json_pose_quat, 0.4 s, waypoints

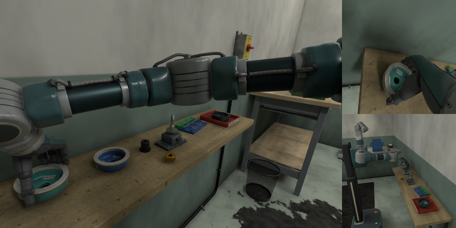R 594 202 886, 0 -1 -100, 85 -52 1, 92, tips 15 -9 124, 20 98 124, 4 98 125, -13 94 122, -28 93 108. Base. Camera 166 260 1165, 63 -71 -31, -74 -67 5
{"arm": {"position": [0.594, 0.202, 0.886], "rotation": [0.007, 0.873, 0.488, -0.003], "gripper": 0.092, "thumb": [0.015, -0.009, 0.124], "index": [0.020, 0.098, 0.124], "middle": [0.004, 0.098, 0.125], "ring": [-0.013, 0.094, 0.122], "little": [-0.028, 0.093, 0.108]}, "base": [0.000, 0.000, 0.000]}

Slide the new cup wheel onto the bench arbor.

{"arm": {"position": [0.594, 0.198, 0.970], "rotation": [0.007, 0.858, 0.513, -0.003], "gripper": 0.077, "thumb": [0.016, 0.040, 0.124], "index": [0.021, 0.074, 0.125], "middle": [0.004, 0.081, 0.124], "ring": [-0.012, 0.088, 0.122], "little": [-0.028, 0.092, 0.109]}}
